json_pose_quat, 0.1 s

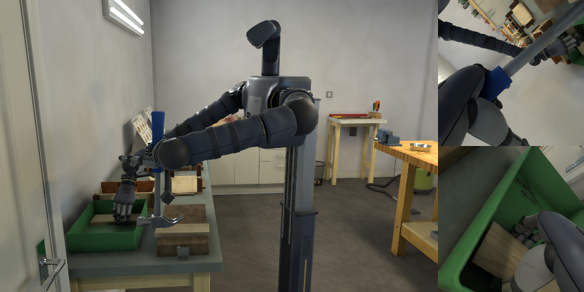R 623 -116 -26, 10 -2 -99, 25 97 0, 62, tips 16 5 125, 21 82 125, 4 83 125, -12 83 122, -27 78 109. L 600 279 328, 68 -73 -9, 72 65 25, 68, tips 15 12 123, 15 -97 126, 6 -44 74, -10 -38 69, -22 -35 65. Base. Camera 679 1194 568, -32 -92 -22, -94 33 0
{"right": {"position": [0.623, -0.116, -0.026], "rotation": [0.050, 0.128, 0.990, -0.006], "gripper": 0.062, "thumb": [0.016, 0.005, 0.125], "index": [0.021, 0.082, 0.125], "middle": [0.004, 0.083, 0.125], "ring": [-0.012, 0.083, 0.122], "little": [-0.027, 0.078, 0.109]}, "left": {"position": [0.600, 0.279, 0.328], "rotation": [0.648, 0.376, 0.635, -0.189], "gripper": 0.068, "thumb": [0.015, 0.012, 0.123], "index": [0.015, -0.097, 0.126], "middle": [0.006, -0.044, 0.074], "ring": [-0.010, -0.038, 0.069], "little": [-0.022, -0.035, 0.065]}, "base": [0.000, 0.000, 0.000]}

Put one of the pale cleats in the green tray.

{"right": {"position": [0.622, -0.117, -0.026], "gripper": 0.050, "thumb": [0.015, 0.004, 0.125], "index": [0.021, 0.083, 0.125], "middle": [0.004, 0.084, 0.125], "ring": [-0.012, 0.084, 0.122], "little": [-0.027, 0.079, 0.109]}, "left": {"position": [0.599, 0.279, 0.329], "rotation": [0.645, 0.377, 0.637, -0.188], "gripper": 0.069, "middle": [0.007, -0.045, 0.069], "ring": [-0.010, -0.043, 0.060], "little": [-0.021, -0.041, 0.055]}}
